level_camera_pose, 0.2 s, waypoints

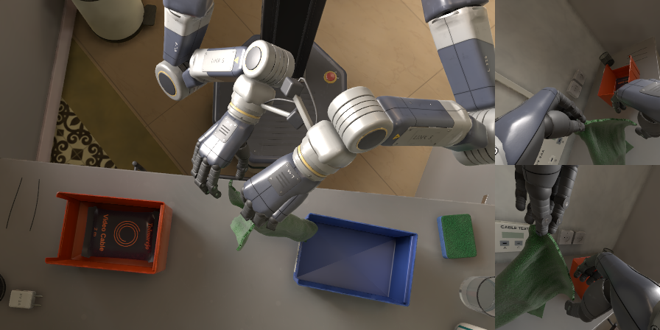R -40 870 130, 1 85 -52, -75 -34 -57, 44, tips 15 17 124, 21 76 125, 4 77 125, -12 77 122, -27 79 109. L 13 766 80, -16 96 -22, 81 26 52, 0, tips 13 -42 126, 22 -52 126, 4 -53 128, -12 -47 122, -28 -49 109. Camera 1067, 0 98 19, 100 0 0
R490717282501585448425466443044t500500500i500500500m500500500r500500500l500500500 L503691270484596478581526552000t500500500i500500500m500500500r500500500l500500500

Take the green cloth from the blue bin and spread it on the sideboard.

R490717279498580440422462451044t500499500i500499500 Lt503481494i498509496m501508496r500499500
